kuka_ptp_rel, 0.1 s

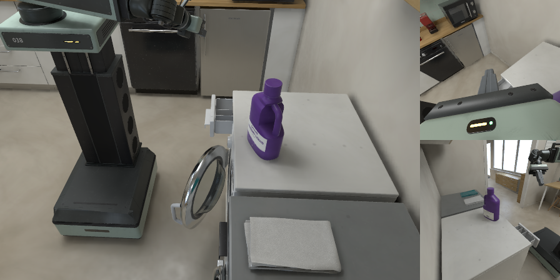R joints -68 9 55 -84 -86, 62 592 1195, -72 39 -57, 48 88 0, 0. Torso joints 842. Camera 1145 663 1656, -73 -3 -68, -4 100 1

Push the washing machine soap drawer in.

SET_torso({t1 -9.9})
